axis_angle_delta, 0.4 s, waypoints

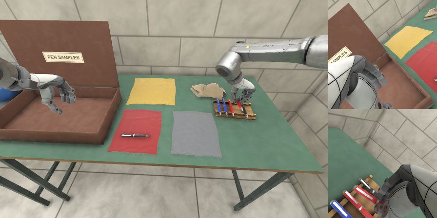R 641 -443 906, -1 -5 -100, -7 -100 5, 7, tips 16 38 134, 25 62 136, 7 62 135, -11 46 60. L 552 291 1033, 0 0 -100, -97 26 0, 39, tips 14 -23 134, 25 -78 136, 6 -78 135, -11 -79 131. Base. Camera 135 -10 1373, 72 -9 -69, -12 -99 0

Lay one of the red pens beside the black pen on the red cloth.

right position: -1.2 7.7 0.9; rotation: 0.22 0.18 0.96 16.1; gripper: 0.0; thumb: -0.1 1.1 -0.3; index: -0.1 -0.6 -0.2; middle: 0.0 -0.4 -0.2; ring: 0.0 0.0 0.0
left position: 0.0 0.0 0.0; gripper: 4.0; thumb: 0.0 0.0 0.0; index: 0.0 -0.1 0.0; middle: 0.0 0.0 0.0; ring: 0.0 -0.1 0.0
base: 0.0 0.0 0.0
